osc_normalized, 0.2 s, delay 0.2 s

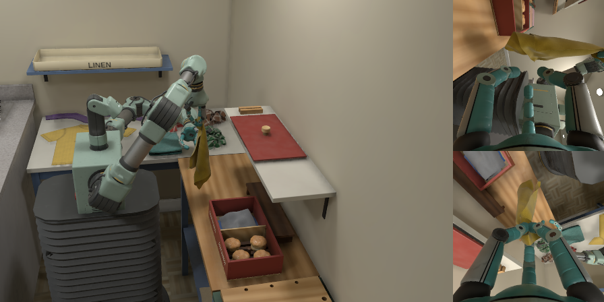R 410 39 392, 10 9 -99, -48 87 3, 0, tips 0 -6 148, 5 3 148, -6 6 149. L 416 200 195, -6 -98 -17, 49 -18 85, 34, tips 0 26 147, 22 -12 147, -22 -12 146. Base. Camera 127 -1540 1156, 22 85 -49, 97 -22 4

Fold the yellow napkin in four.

[0.000, 0.006, -0.012, 0.059, 0.027, -0.205, 0.52, 0.000, 0.000, 0.000, 0.000, 0.000, 0.000, 0.000, 0.000, 0.000, 0.012, -0.010, -0.007, -0.001, 0.001, 0.019, 0.51, 0.000, 0.000, 0.000, 0.000, 0.000, 0.000, 0.000, 0.000, 0.000, 0.000, 0.000, 0.000]
